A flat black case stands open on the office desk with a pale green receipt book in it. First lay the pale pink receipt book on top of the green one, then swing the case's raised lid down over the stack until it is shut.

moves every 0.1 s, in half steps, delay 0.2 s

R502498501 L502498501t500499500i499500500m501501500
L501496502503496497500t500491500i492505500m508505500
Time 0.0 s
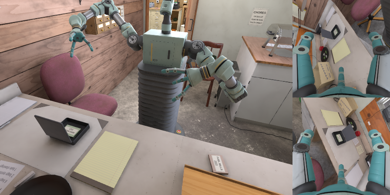C535 R391585501524551417409482463142t500418647i571541647m429541647e425535598 L531602421414549516536536586142t500582647i571459647m429459647e625622437

L499490502506492492500t500488500i490506500m510506500
L495484506511486482500t500489500i490506500m510505500
L490478507517478472500t500492500i491505500m510505500
L486474508521470465500t500494500i490506500m510505500
L484472509521464456500t500495500i490506500m510506500
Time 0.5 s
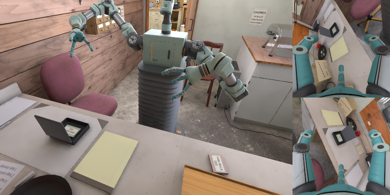C535 R391585501524551417409482463142t500418647i571541647m429541647e425535598 L530600422420558512531524592117t500567647i558467647m443467647e624617434

L486474508517460453500t500495500i497502500m503502500
L490478507513458450500t500493500i496502500m503502500
L495484506504456451500t500492500m503502500
L504490499498454451500t500501500i494503500m506504500
L514498492490452453500t500493500i483510498m517510498
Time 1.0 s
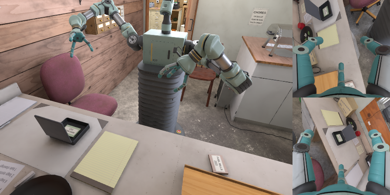C535 R391585501524551417409482463142t500418647i571541647m429541647e425535598 L527596423442582499508507599100t500559647i550471647m450471647e614594424

L525506484485450456500t500500499i499500500m501500500e471414492
L542516473478452461500t500489499i492505499m508505499e484428501
L559526460472454462500t500501500i508495501m492495501e507432510
L578540446469460465500t500501500i506497500e533444520
L596554436470468469500m493496500e558460529
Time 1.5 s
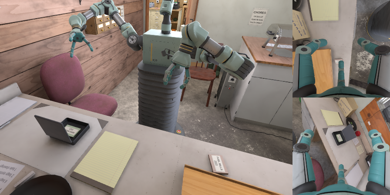C535 R391585501524551417409482463142t500418647i571541647m429541647e425535598 L535599417478593472475522594082t500552646i541476646m459476646e610575422

L605564432476478476500
L611572432482486482500
R502496501 L610576434488492489500
L608580435494496493500
L606582434496494499500
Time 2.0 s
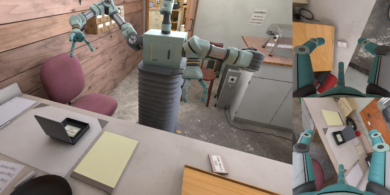C535 R391585501524551417409482463142t500418647i571541647m429541647e425535598 L558614401502589454465544583095t500556646i548473647m452472647e626574430

L601586433495490506500
L594590429495484512500
L584594425492478517500
L571600421490470524500
L554604422490464528500
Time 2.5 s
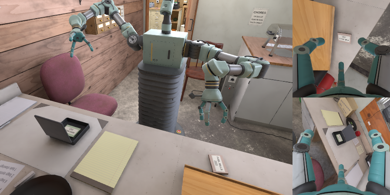C535 R391585501524551417409482463142t500418647i571541647m429541647e425535598 L582637383502587451453544576095t500556646i548472647m452472647e643588441

L537602427491464532500
L523592435490466530500
L509578447491472528500
L502564458494476523500
L499550467497482518500
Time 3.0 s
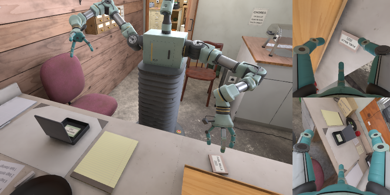C535 R391585501524551417409482463142t500418647i571541647m429541647e425535598 L589657368497584445428536559095t500556646i548472647m452472647e645600444

L500540473498484513500
L500530477496488509500
L501524483498490507500
L501514489
hold
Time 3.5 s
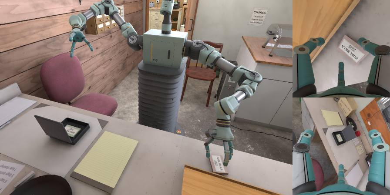C535 R391585501524551417409482463142t500418647i571541647m429541647e425535598 L589667361495582443418529549095t500556646i548472647m452472647e642607443

hold
L501498502
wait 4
L501494504
hold
hold
hold
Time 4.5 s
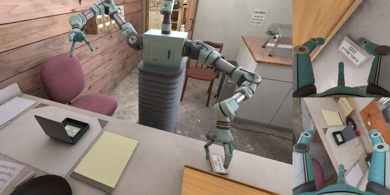C535 R391585501524551417409482463142t500418647i571541647m429541647e425535598 L589667361495582443417529548095t500556646i548472647m452472647e641607443

hold
L502500501
L503504503
L504506507500498500500
L502508508
L502508508
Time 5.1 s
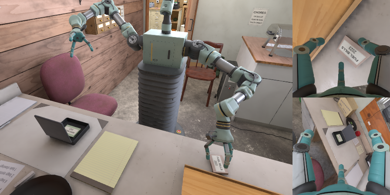C535 R391585501524551417409482463142t500418647i571541647m429541647e425535598 L589668361496582443417529548095t500556646i548472647m452472647e641607443

L502510506
L501510504
L501510504
L501510502
L501510502
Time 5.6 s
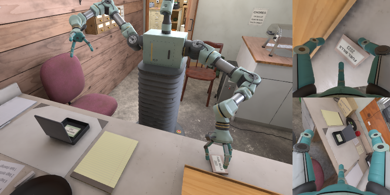C535 R391585501524551417409482463142t500418647i571541647m429541647e425535598 L589671362496582443417529548095t500556646i548472647m452472647e642608444

L501510502
L502510501
L502510501
L502510501
L501506502
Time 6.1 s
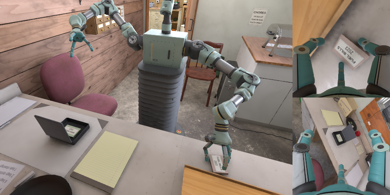C535 R391585501524551417409482463142t500418647i571541647m429541647e425535598 L589674362496582443417529548095t500556646i548472647m452472647e641610444

L501502502
hold
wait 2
L503498497
L507500494
L507502494
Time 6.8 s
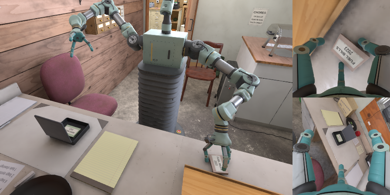C535 R391585501524551417409482463142t500418647i571541647m429541647e425535598 L589675362496582443417529548095t500556646i548472647m452472647e641610444

L505506496
L504508499
L502498501m499500500
hold
hold
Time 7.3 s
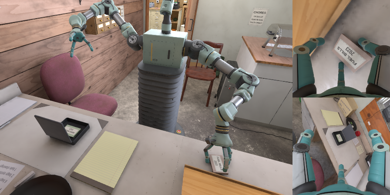C535 R391585501524551417409482463142t500418647i571541647m429541647e425535598 L590675361495582443417528548095t500556646i548472647m453472646e641611443

hold
Lt500500501
hold
L502500501t500492500i493504500m507504500
L502504499t500488500i490506500m511506500
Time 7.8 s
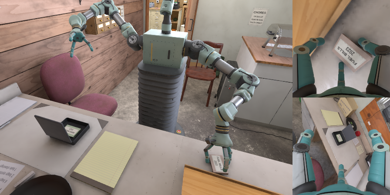C535 R391585501524551417409482463142t500418647i571541647m429541647e425535598 L590675361496582443417529548095t500556647i548473647m452473646e641610444

L502506499i490506500m511506500
L502504499t500493500i495503500m505503500
Lt500498500
Lt500494499i494503499m508507499
Lt500491499i490505498m512509498
